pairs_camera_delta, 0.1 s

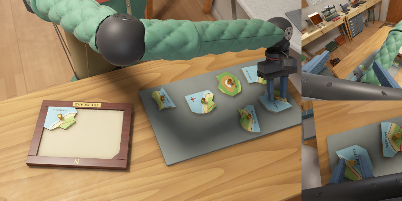R 408 -15 1066, 15 91 39, -96 24 -17, 32. L 386 -323 763, -22 97 -9, -81 -13 57, 110. Camera 913, 0 -56 -83

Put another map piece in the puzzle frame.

R: position x=+0 y=+0 z=+0 rotation rx=+0.0 ry=+0.1 rz=-0.1 grip=-32 | L: position x=+0 y=+0 z=+0 rotation rx=+0.0 ry=+0.1 rz=+0.0
